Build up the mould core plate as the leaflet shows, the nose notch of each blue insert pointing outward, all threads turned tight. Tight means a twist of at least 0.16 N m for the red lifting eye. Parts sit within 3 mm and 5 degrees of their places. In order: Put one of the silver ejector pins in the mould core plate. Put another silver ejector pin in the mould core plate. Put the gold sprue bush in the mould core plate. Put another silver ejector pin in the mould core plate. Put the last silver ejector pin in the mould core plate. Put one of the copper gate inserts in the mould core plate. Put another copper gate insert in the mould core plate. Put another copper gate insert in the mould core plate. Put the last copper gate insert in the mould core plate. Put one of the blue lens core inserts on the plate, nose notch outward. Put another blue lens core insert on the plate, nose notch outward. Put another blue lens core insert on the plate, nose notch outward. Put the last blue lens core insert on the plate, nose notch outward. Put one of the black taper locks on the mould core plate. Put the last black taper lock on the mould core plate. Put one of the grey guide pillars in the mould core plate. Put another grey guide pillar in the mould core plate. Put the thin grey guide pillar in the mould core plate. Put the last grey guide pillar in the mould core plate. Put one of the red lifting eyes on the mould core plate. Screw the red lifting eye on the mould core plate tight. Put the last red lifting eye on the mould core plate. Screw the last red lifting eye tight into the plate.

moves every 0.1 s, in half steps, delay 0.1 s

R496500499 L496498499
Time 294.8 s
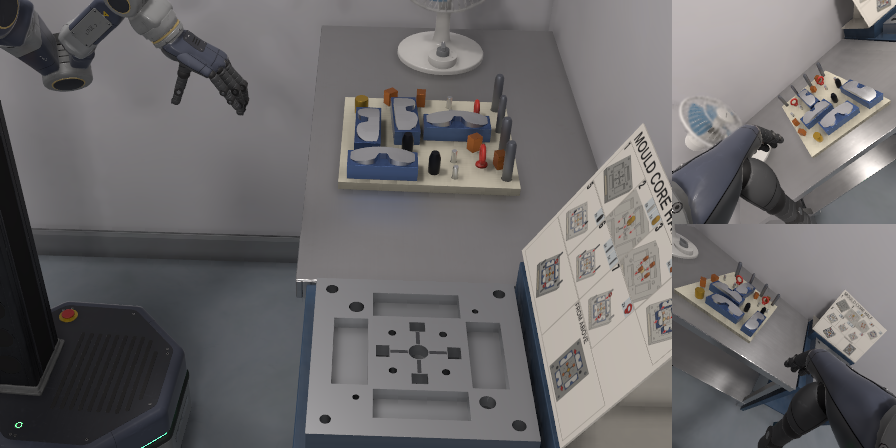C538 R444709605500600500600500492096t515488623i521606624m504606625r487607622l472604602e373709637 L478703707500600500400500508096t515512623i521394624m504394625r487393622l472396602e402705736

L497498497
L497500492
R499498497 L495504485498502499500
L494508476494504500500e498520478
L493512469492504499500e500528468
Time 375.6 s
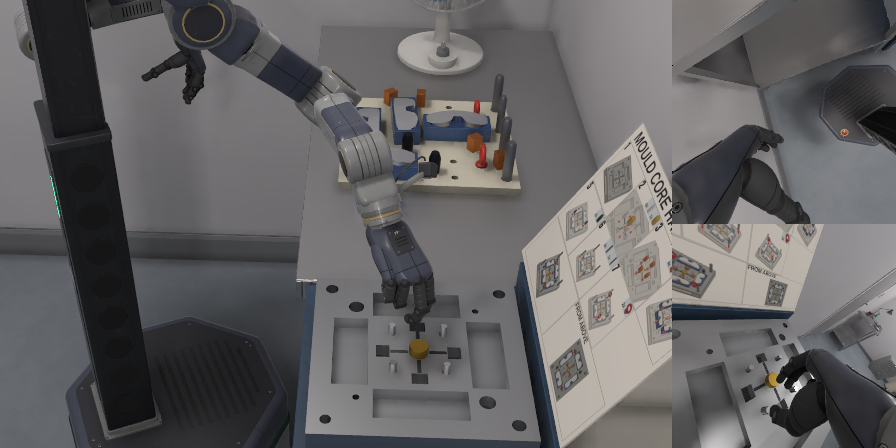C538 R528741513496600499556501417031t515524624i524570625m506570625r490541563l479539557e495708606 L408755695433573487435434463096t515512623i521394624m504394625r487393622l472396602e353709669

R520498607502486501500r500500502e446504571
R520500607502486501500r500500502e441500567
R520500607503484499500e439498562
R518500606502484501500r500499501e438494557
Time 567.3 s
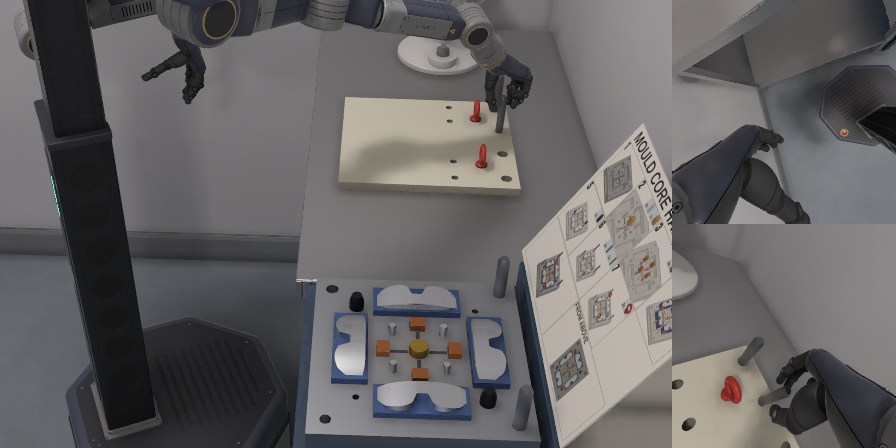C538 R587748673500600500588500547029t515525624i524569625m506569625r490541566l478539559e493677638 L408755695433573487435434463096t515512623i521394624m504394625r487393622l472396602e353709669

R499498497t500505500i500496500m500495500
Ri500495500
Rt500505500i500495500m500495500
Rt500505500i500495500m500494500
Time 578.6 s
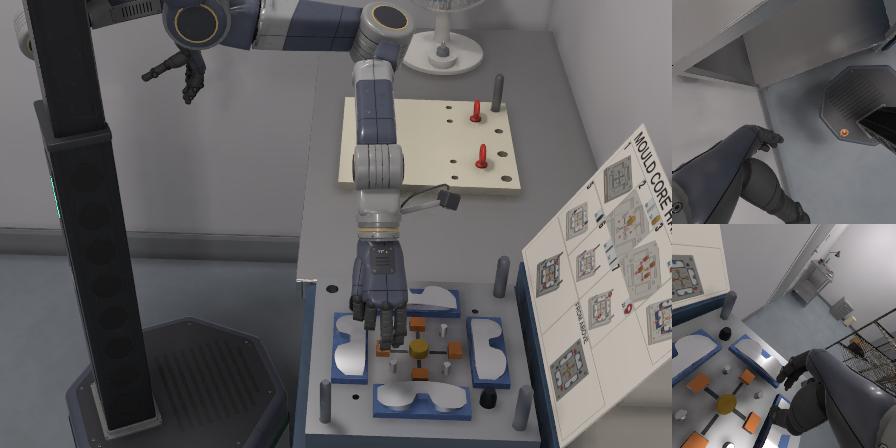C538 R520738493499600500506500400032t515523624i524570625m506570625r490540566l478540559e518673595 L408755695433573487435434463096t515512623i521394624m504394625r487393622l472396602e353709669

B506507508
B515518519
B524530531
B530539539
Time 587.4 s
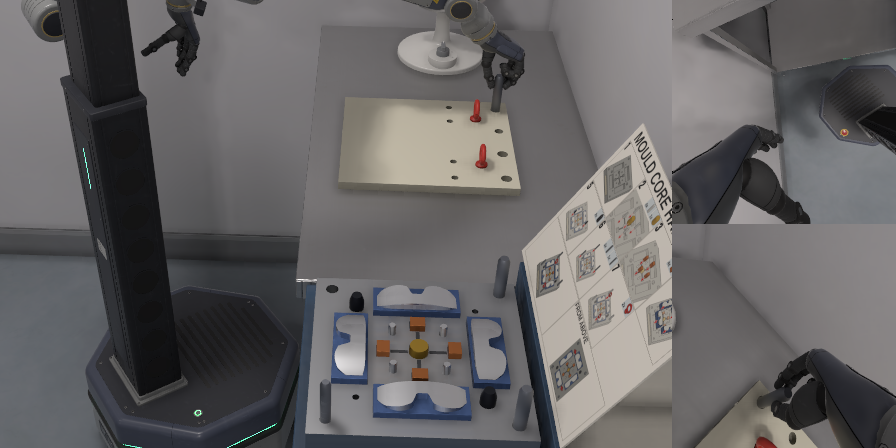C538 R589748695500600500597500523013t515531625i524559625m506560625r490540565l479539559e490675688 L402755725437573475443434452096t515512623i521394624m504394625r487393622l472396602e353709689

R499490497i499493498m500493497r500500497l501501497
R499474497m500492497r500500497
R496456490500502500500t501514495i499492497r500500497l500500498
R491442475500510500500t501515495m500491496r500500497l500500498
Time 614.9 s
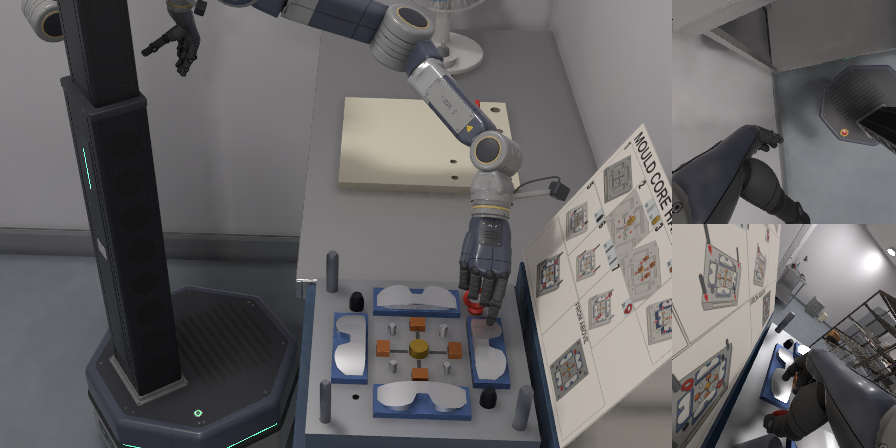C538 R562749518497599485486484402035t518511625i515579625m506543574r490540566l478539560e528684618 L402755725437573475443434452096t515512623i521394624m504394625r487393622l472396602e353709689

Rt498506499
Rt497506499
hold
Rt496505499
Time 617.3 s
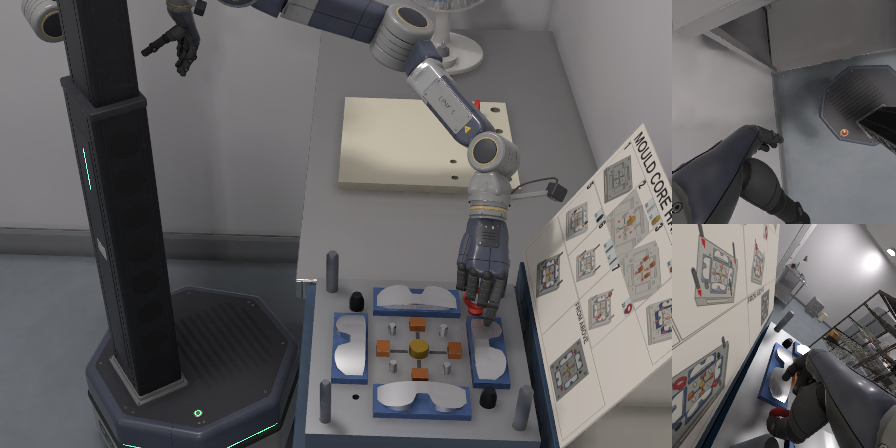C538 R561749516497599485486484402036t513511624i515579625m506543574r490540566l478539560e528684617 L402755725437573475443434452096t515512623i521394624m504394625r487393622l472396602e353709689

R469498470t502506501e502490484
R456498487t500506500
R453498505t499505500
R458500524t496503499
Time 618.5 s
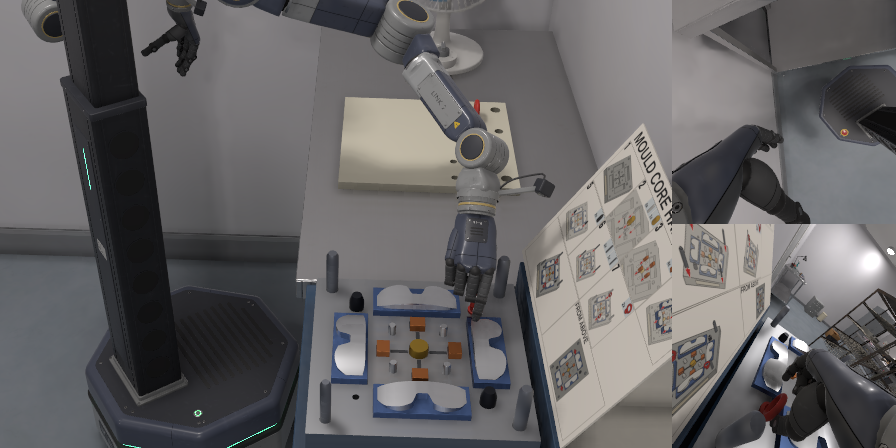C538 R557749520497599484486484402032t510514624i515579625m506543574r490540566l478539560e528683623 L402755725437573475443434452096t515512623i521394624m504394625r487393622l472396602e353709689

R509498489t506499501
R502498486t506502501
R499498482t505504501
R496498483t504506500
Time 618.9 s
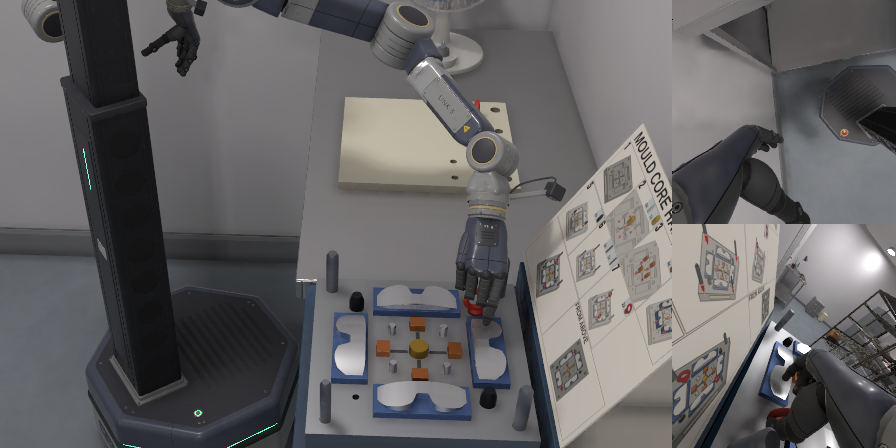C538 R561749518497599485486484402038t514508624i515579625m506543574r490540566l478539560e528684619 L402755725437573475443434452096t515512623i521394624m504394625r487393622l472396602e353709689

R491498484
R493498484t501507500
R493498484t500507500
Rt499508500
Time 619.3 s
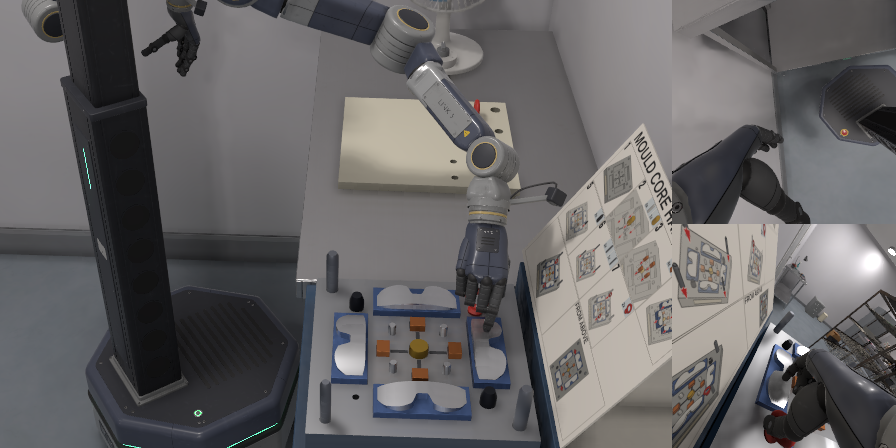C538 R560749514498599485487484402036t518510625i515579625m506543574r490540566l478539560e528684615 L402755725437573475443434452096t515512623i521394624m504394625r487393622l472396602e353709689

Rt498507499
Rt497506499
Rt496504499
R496496500
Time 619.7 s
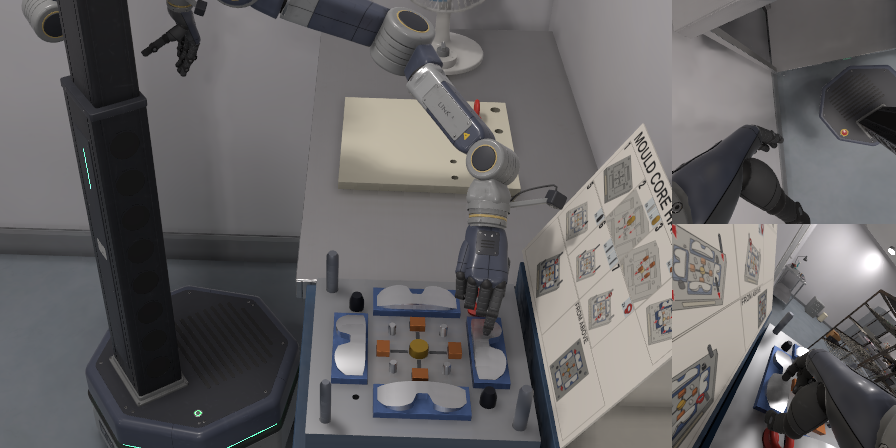C538 R560749513498599485486484402030t518516624i515579625m506543574r490540566l478539560e528684614 L402755725437573475443434452096t515512623i521394624m504394625r487393622l472396602e353709689

Rt496501500
Rt496500500
Rt496500500
Rt496499500
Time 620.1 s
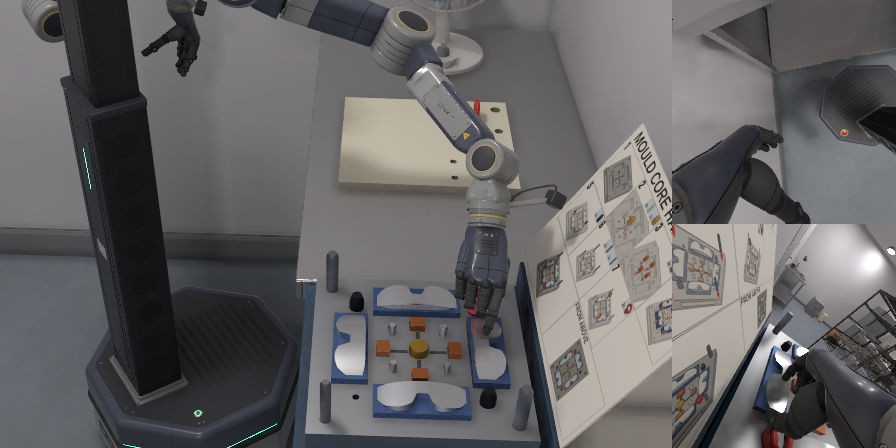C538 R560749513498599484486484402029t517517624i515579625m506543574r490540566l478539560e528684614 L402755725437573475443434452096t515512623i521394624m504394625r487393622l472396602e353709689

Rt495499500
Rt495498500
R494496498
R494496493
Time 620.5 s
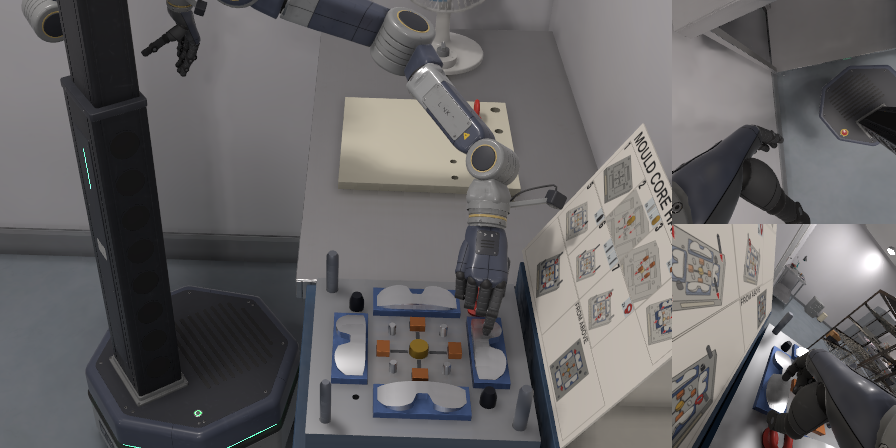C538 R560749513498599484486484402030t516517624i515579625m506543574r490540566l478539560e528684614 L402755725437573475443434452096t515512623i521394624m504394625r487393622l472396602e353709689

R493496491t496498500
R490496492
R488496493
R486496497
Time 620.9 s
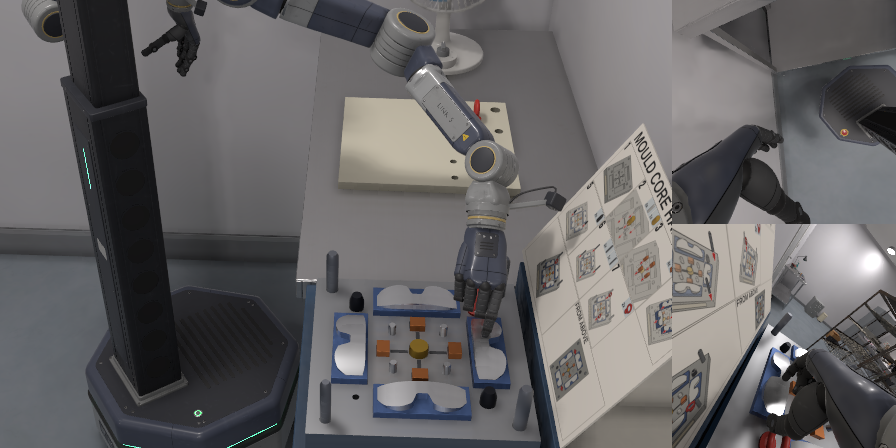C538 R559749511498599484486484402033t514513625i515579625m506543574r490540566l478539560e528684613 L402755725437573475443434452096t515512623i521394624m504394625r487393622l472396602e353709689

R484498498t497501499
R483500500
R480500501
R480500501
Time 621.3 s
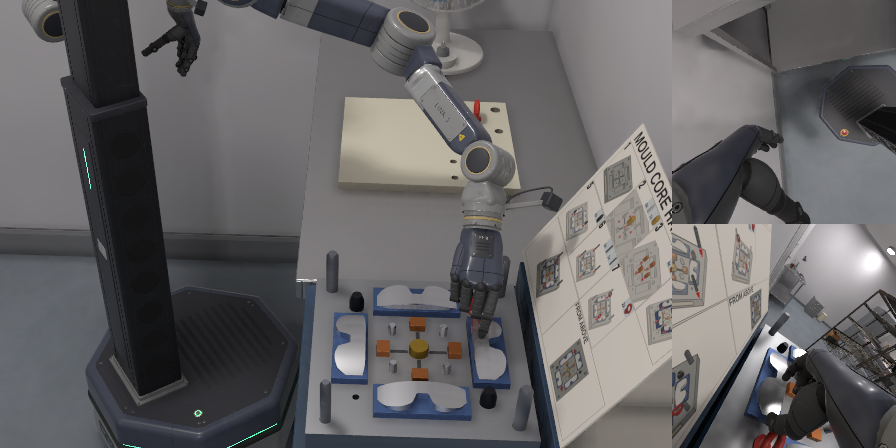C538 R557748510498599484486484402032t516515624i515579625m506543574r490540566l478539560e528684613 L402755725437573475443434452096t515512623i521394624m504394625r487393622l472396602e353709689

R481500503t495499500
R484500507t495498500e503494510
R486502509
R488502508t497496500
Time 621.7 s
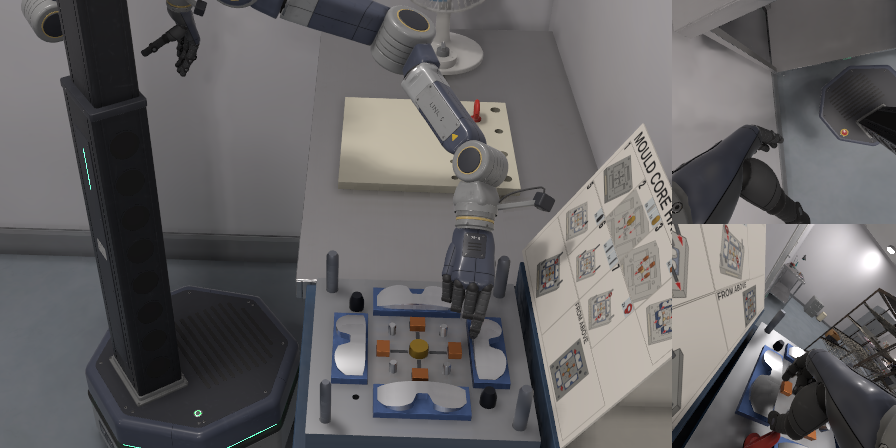C538 R554748510498599484486484402030t514517624i515579625m506543574r490540566l478539560e528683614 L402755725437573475443434452096t515512623i521394624m504394625r487393622l472396602e353709689

hold
R498502506t499495500
Rt500495500
Rt501494500
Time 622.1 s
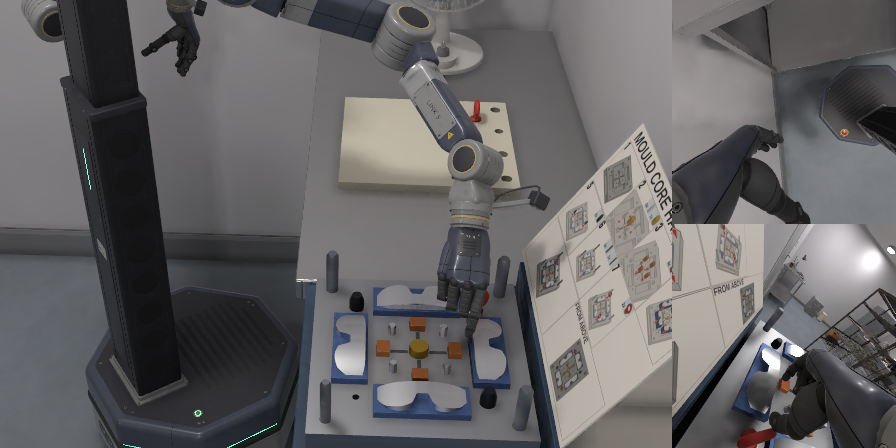C538 R553748511498599485486484402030t512517624i515579625m506543574r490540566l478539560e528682615 L402755725437573475443434452096t515512623i521394624m504394625r487393622l472396602e353709689

Rt502494500
hold
Rt503495500
R505500504t503495500
R516498504499500497500
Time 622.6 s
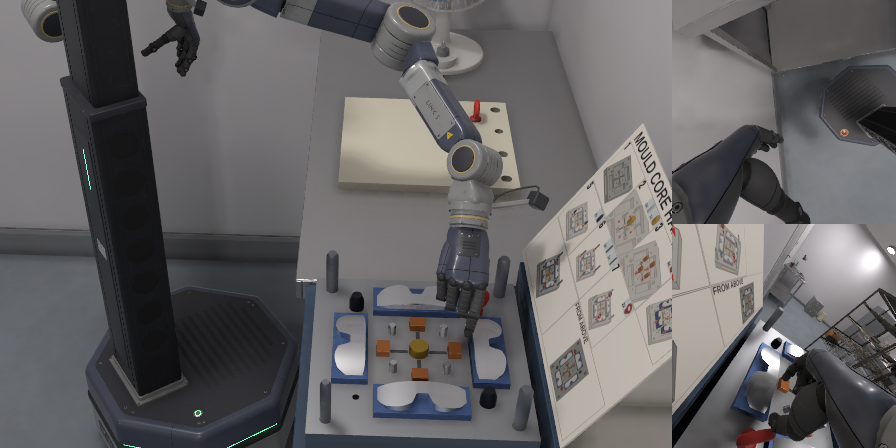C538 R553748511498599485486484402031t513515624i515579625m506543574r490540566l478539560e528682615 L402755725437573475443434452096t515512623i521394624m504394625r487393622l472396602e353709689

R525490503t504494500
R524476505
R517466507t504495501
R505462509t500501500
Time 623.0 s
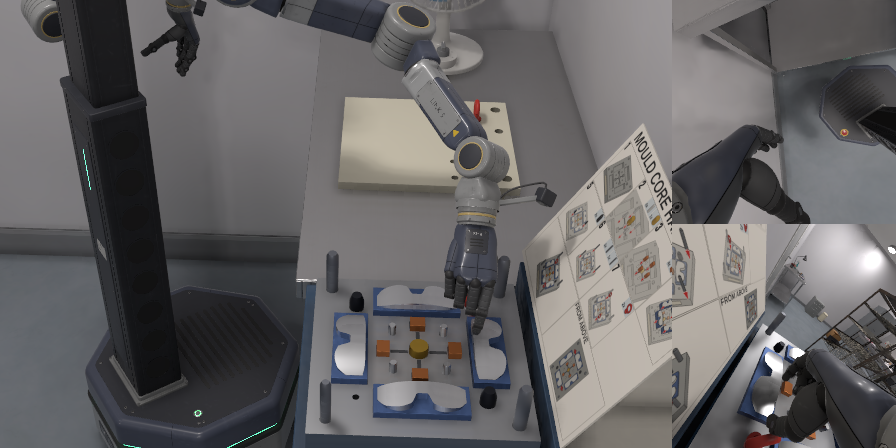C538 R556746511499599485486485402035t516511624i515579625m506543574r490540566l478539560e529682615 L402755725437573475443434452096t515512623i521394624m504394625r487393622l472396602e353709689

R496468520t499504500e509478525
R492480542
R490494552t499503500
R492506542
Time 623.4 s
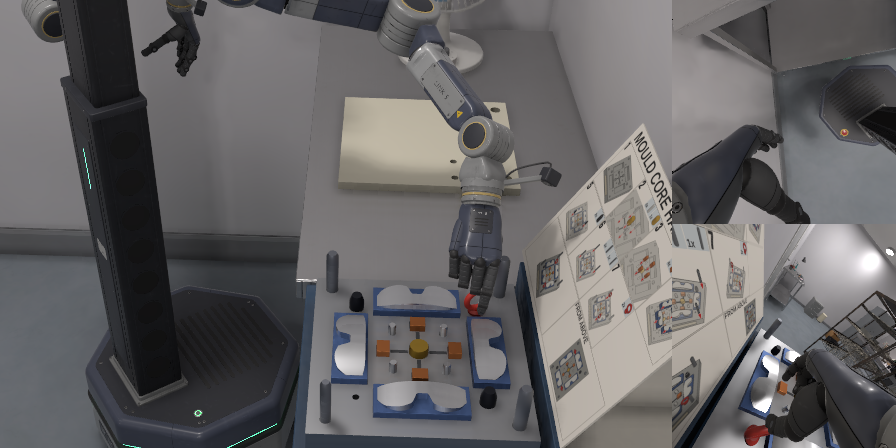C538 R557740516499599484486484402034t516513624i515579625m506543574r490540566l478539560e530678621 L402755725437573475443434452096t515512623i521394624m504394625r487393622l472396602e353709689

R494518526
R496530511
R497534501
R501532498e496514490
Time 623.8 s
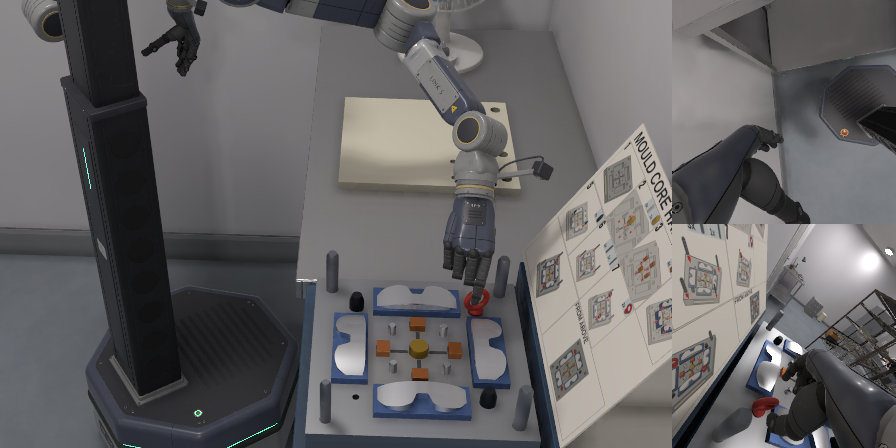C538 R556744523499599484486484402032t515514624i515579625m506543574r490540566l478539560e529681627 L402755725437573475443434452096t515512623i521394624m504394625r487393622l472396602e353709689

R507522499
R514510497
R516502493
R514498491
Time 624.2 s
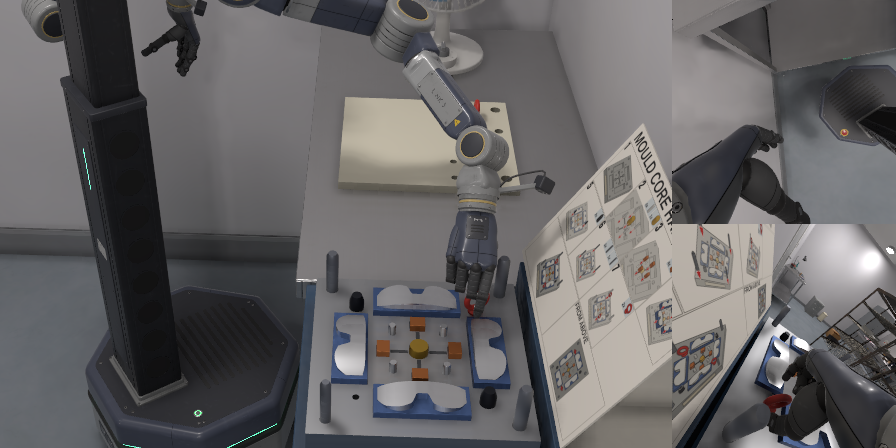C538 R558749522498599484486484402032t515514624i515579625m506543574r490540566l478539560e528684625 L402755725437573475443434452096t515512623i521394624m504394625r487393622l472396602e353709689

R512498487
R508498486
R502498486
R498498484
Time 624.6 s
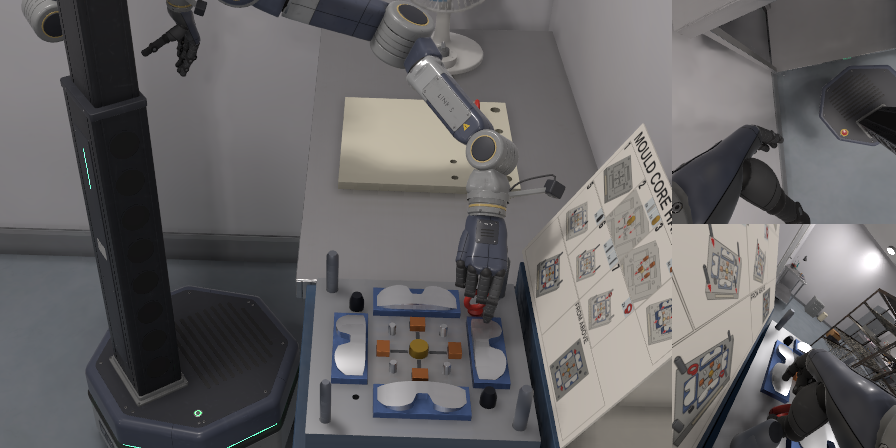C538 R561749520498599484486484402034t514512624i515579625m506543574r490540566l478539560e528684621 L402755725437573475443434452096t515512623i521394624m504394625r487393622l472396602e353709689

R496498483t501504500
R494498483
R492498482t501507500
R492498482t500510500
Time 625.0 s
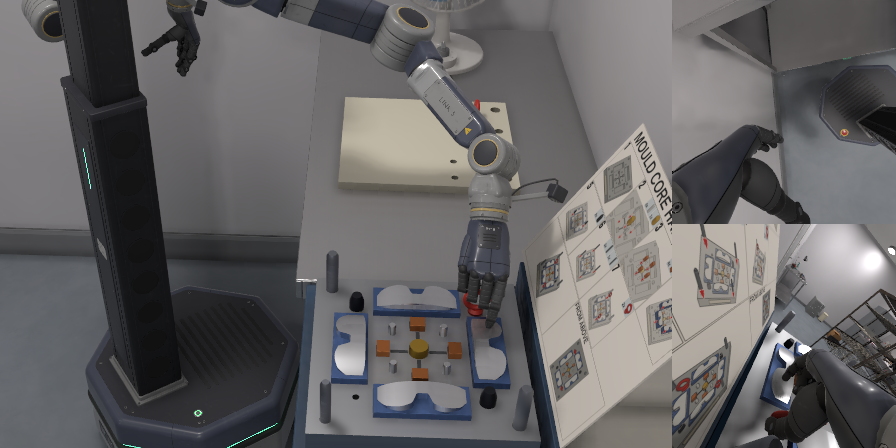C538 R561749517499599485486485402038t515508624i515579625m506543574r490540566l478539560e528684617 L402755725437573475443434452096t515512623i521394624m504394625r487393622l472396602e353709689

R492498482t500513500
Rt500515500
Rt500518499
Rt500521499
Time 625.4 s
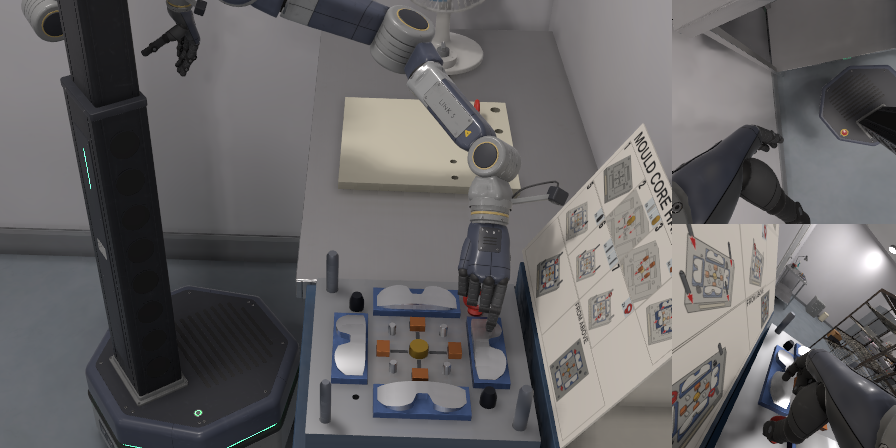C538 R561749515499599485486485402042t515504624i515579625m506543574r490540566l478539560e528684615 L402755725437573475443434452096t515512623i521394624m504394625r487393622l472396602e353709689

Rt500522499
Rt500524498
Rt500525498
Rt500526497
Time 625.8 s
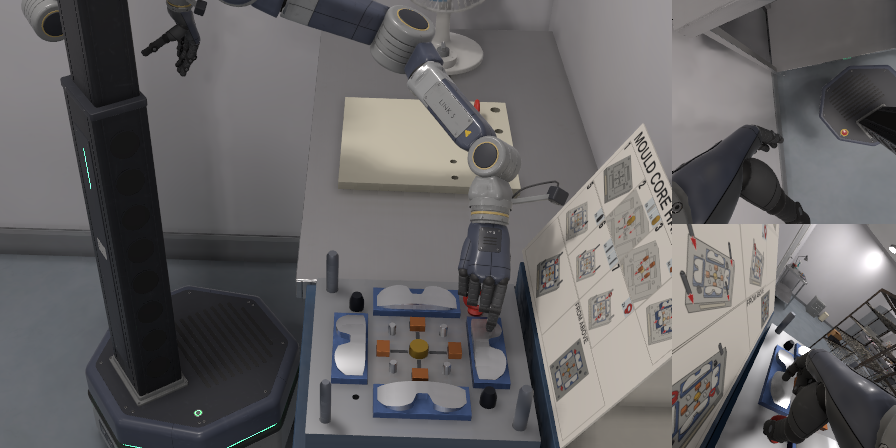C538 R561749515499599485486485402041t515506624i515579625m506543574r490540566l478539560e528684615 L402755725437573475443434452096t515512623i521394624m504394625r487393622l472396602e352709689

Rt500527497
Rt500528497
Rt500528496
R489498485t500528496
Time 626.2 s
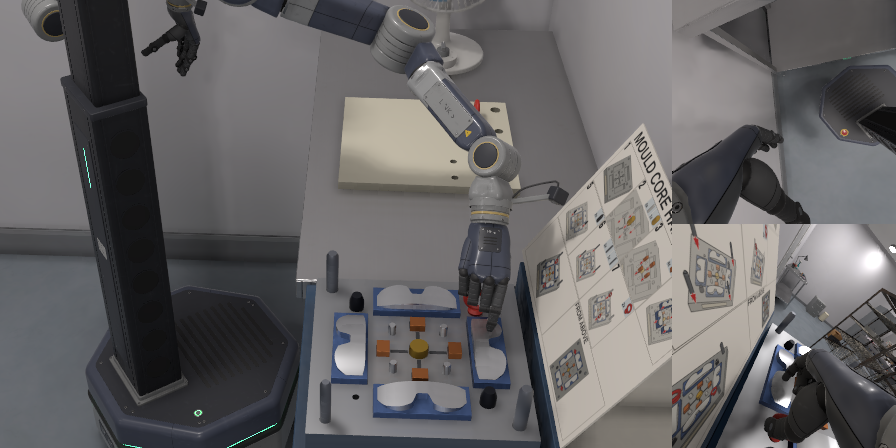C538 R562749515499599485486485402038t516509624i515579625m506543574r490540566l478539560e528684615 L402755725437573475443434452096t515512623i521394624m504394625r487393622l472396602e352709689

Rt497525495
R493500497t496507498
R497496501500498500500t499486503
Rt500479504
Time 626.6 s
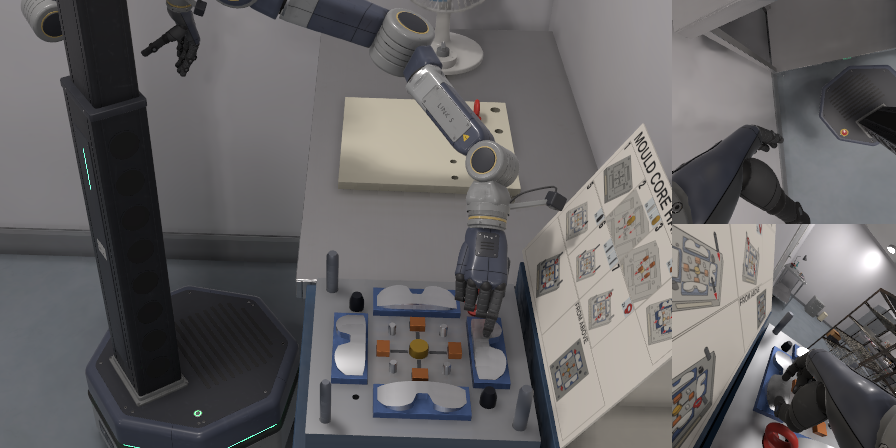C538 R560750512499599485486485402010t515537620i515579625m506543574r490540566l478539560e528684614 L402755724437573475442434452096t515512623i521394624m504394625r487393622l472396602e353709689

Rt501481503
Rt500486501
Rt500486501
Rt500485501
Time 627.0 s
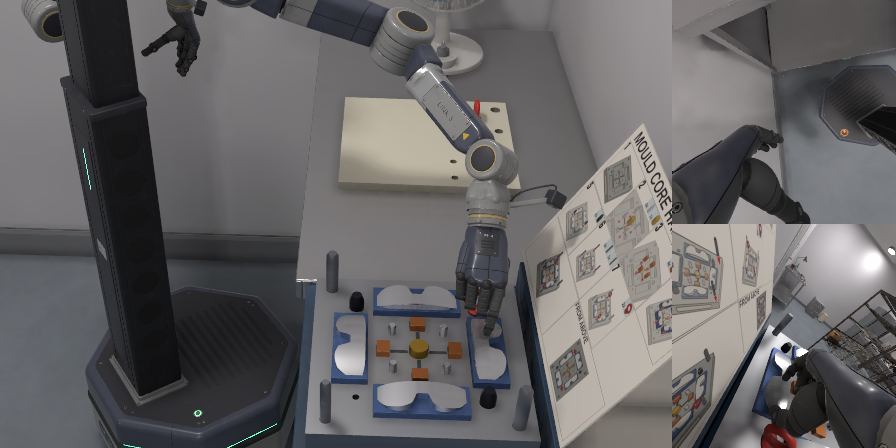C538 R560749512498599484486484402023t516523623i515579625m506543574r490540566l478539560e528684614 L402755725437573475443434452096t515512623i521394624m504394625r487393622l472396602e353709689

Rt499484501
Rt499484500
R500504511t499484500
Rt498484499
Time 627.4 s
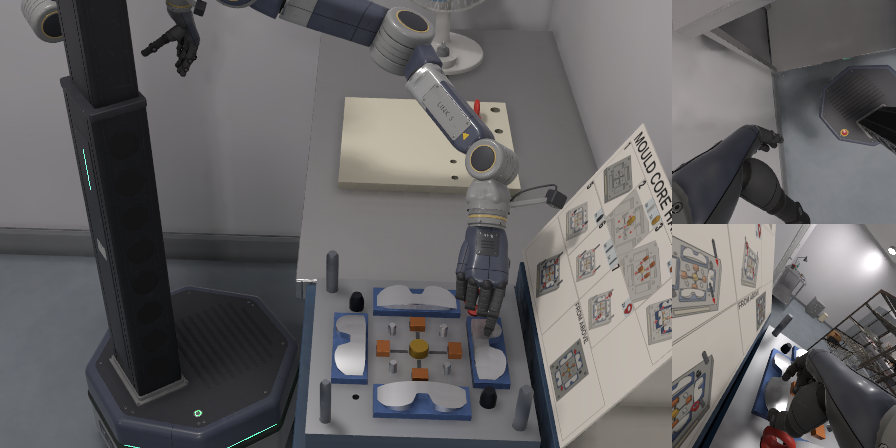C538 R560748512499599484486484402027t516519624i515579625m506543574r490540566l478539560e528683614 L402755725437573475443434452096t515512623i521394624m504394625r487393622l472396602e353709689

R499506508t498483499
R500506506
R500506506t497482499
R499506508
Rt497483499
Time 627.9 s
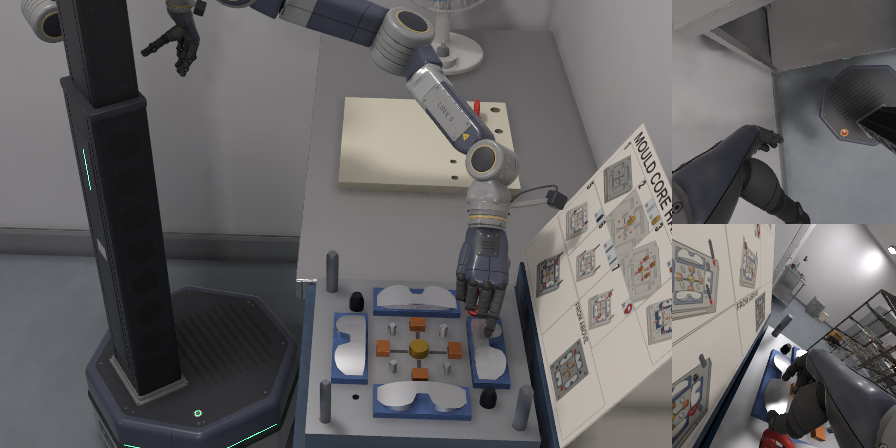C538 R560748511499599485486485402030t516516624i515579625m506543574r490540566l478539560e528683613 L402755725437573475443434452096t515512623i521394624m504394625r487393622l472396602e353709689

Rt496484499
Rt496484499
hold
Rt496484499
hold
R497504507t495484499
R496500499
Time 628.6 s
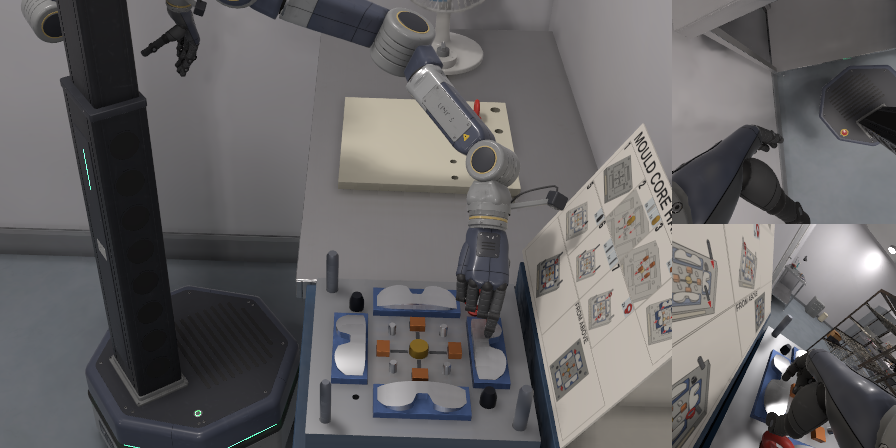C538 R560748511499599485486484402032t516514625i515579625m506543574r490540566l478539560e528683613 L402755725437573475443434452096t515512623i521394624m504394625r487393622l472396602e353709689

R496492494t495485498
R494482493
R491470501t496493498e509480506
R493464512t498498499e511476520
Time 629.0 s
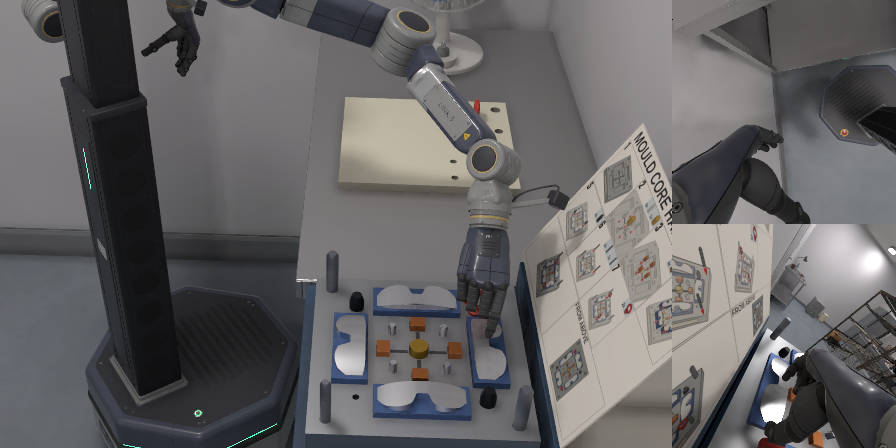C538 R560746509498599485486485402043t513503624i515579625m506543574r490540566l478539560e528683611 L402755725437573475443434452096t515512623i521394624m504394625r487393622l472396602e353709689

R499466523t500503500e510480528
R504476532t502509501
R507490535t503510501
R509502536t503509501
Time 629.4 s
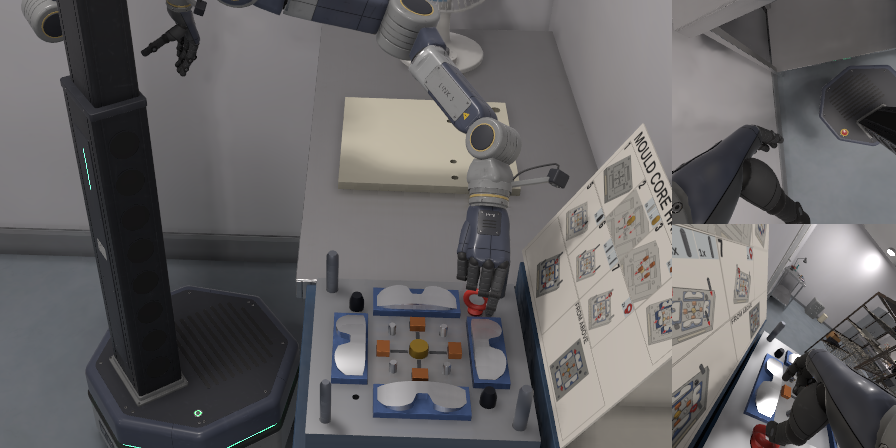C538 R560740515499599484487484402039t513507624i515579625m506543574r490540566l478539560e530678617 L402755725437573475443434452096t515512623i521394624m504394625r487393622l472396602e353709689

R506514528
R501526518
R499530508
R499528502
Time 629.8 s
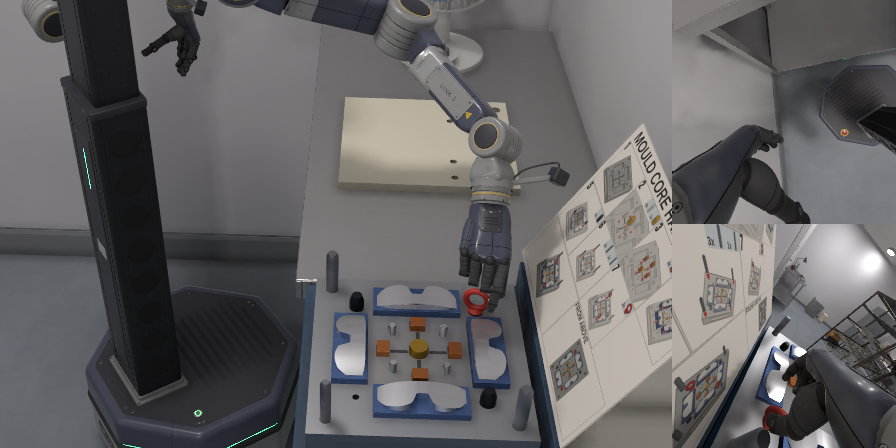C538 R562744520498599484487484402032t515514624i515579625m506543574r490540566l478539560e529681622 L402755725437573475443434452096t515512623i521394624m504394625r487393622l472396602e353709689

R496520499
R497508501
R497500501
hold
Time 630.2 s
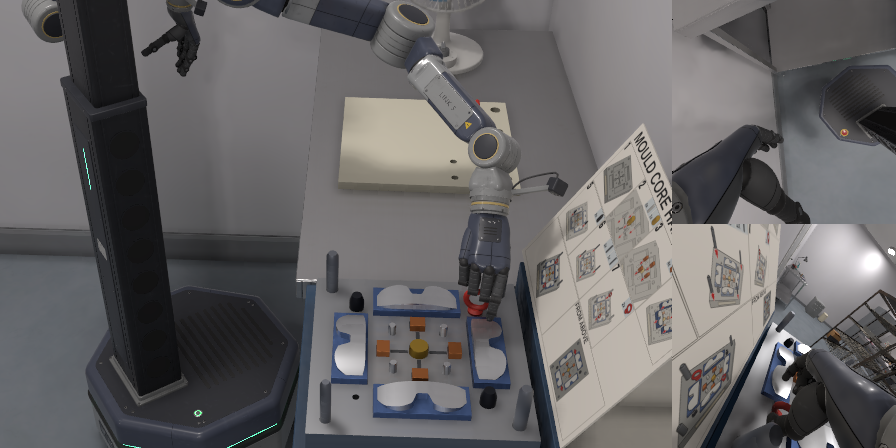C538 R562748520498599484487484402032t515514624i515579625m506543574r490540566l478539560e528684621 L402755725437573475443434452096t515512623i521394624m504394625r487393622l472396602e353709689

R496498500
R494500498
R493502491
R491502486e501496487
R489500485e502494486
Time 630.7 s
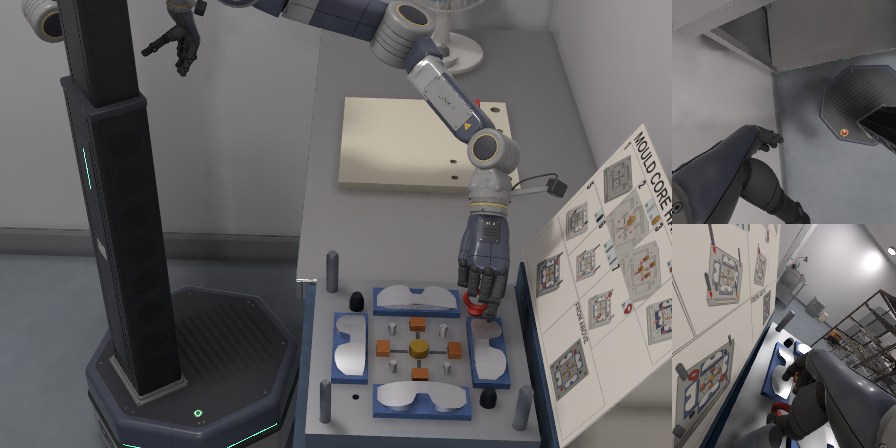C538 R561749519498599484487484402032t515514624i515579625m506543574r490540566l478539560e528684620 L402755725437573475443434452096t515512623i521394624m504394625r487393622l472396602e353709689

R491498486e501496487
R490498483
R489498480t500504500
R487500480t499508500
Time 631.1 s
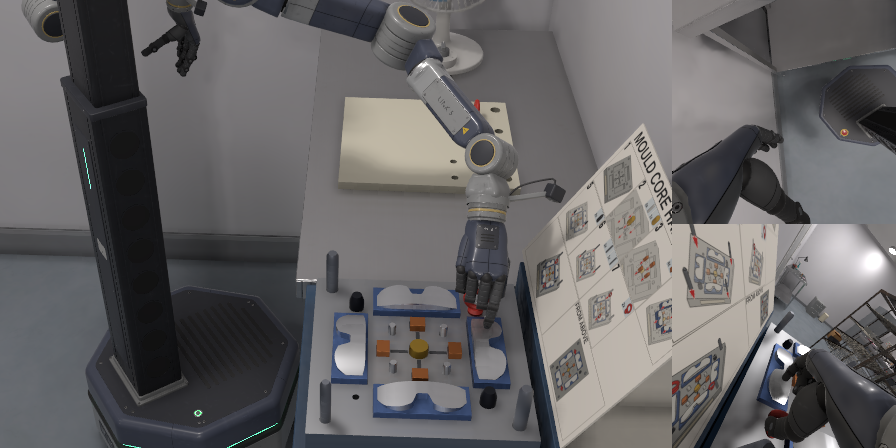C538 R560749516499599485487485402038t516508624i515579625m506543574r490540566l478539560e528683617 L402755725437573475443434452096t515512623i521394624m504394625r487393622l472396602e353709689

R486500481t499512500
Rt499516500
Rt498519500
Rt498522499
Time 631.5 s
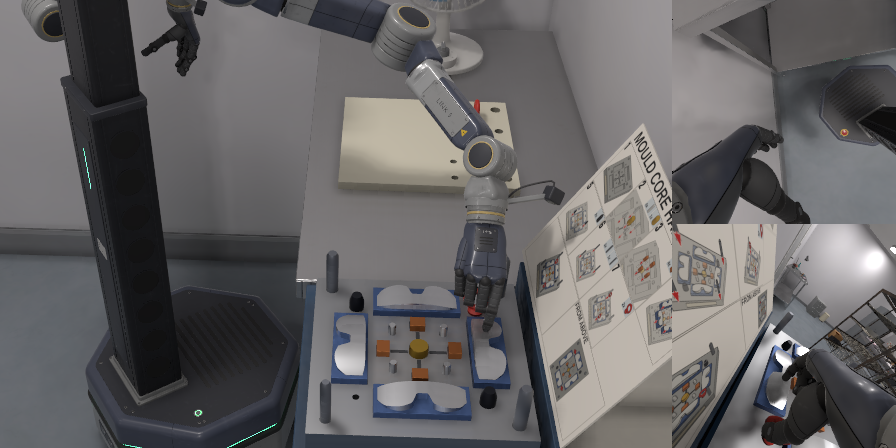C538 R560749514499599485487485402044t516502624i515579625m506543574r490540566l478539560e528683615 L402755725437573475443434452096t515512623i521394624m504394625r487393622l472396602e353709689

Rt498524499
Rt498527498
Rt498528498
Rt498530497
Rt498531497
Rt498533496
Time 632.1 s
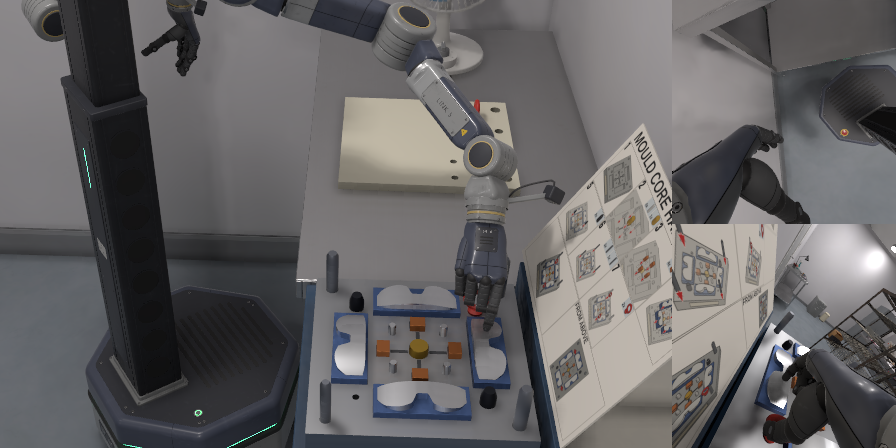C538 R560749515499599485487486402042t515505624i515579625m506543574r490540566l478539560e528683616 L402755725437573475443434452096t515512623i521394624m504394625r487393622l472396602e352709689

Rt499534495
Rt499535495
Rt499535495
Rt499535495
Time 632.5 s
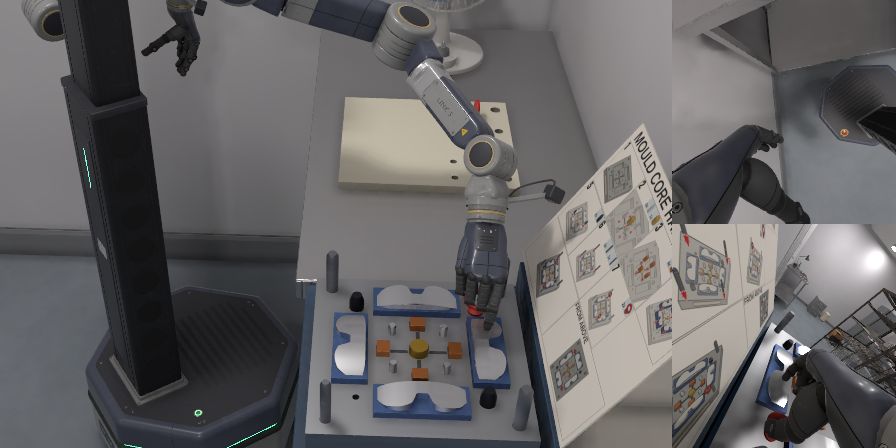C538 R560749515499599486487486402039t515508624i515579625m506543574r490540566l478539560e528683616 L402755725437573475443434452096t515512623i521394624m504394625r487393622l472396602e352709689

Rt499535494
hold
R485498479t499534494
R486498477
R484498474
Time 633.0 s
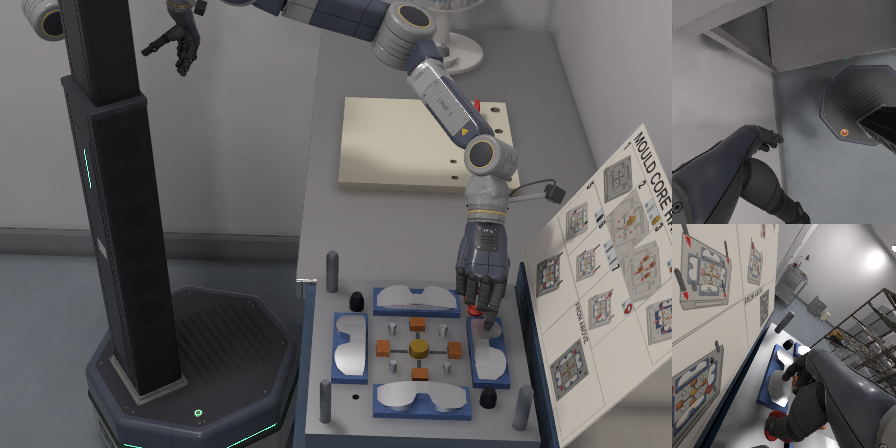C538 R561749515499599486487486402037t514509625i515579625m506543574r490540566l478539560e528683616 L402755725437573475443434452096t515512623i521394624m504394625r487393622l472396602e352709689

Rt500535493
hold
R484500474
hold
hold
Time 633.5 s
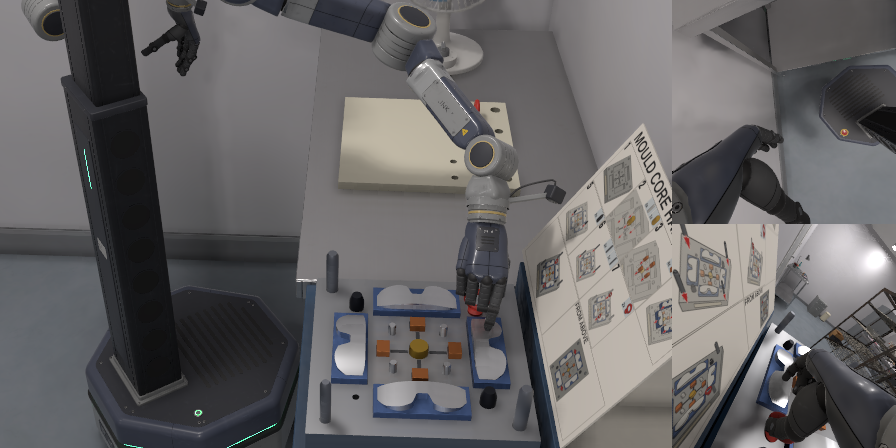C538 R561749515499599486487486402038t514508625i515579625m506543574r490540566l478539560e528683615 L402755726437573475443434452096t515512623i521394624m504394625r487393622l472396602e352709689

hold
R487498488t500534493i500503500
R493498501
R498498510
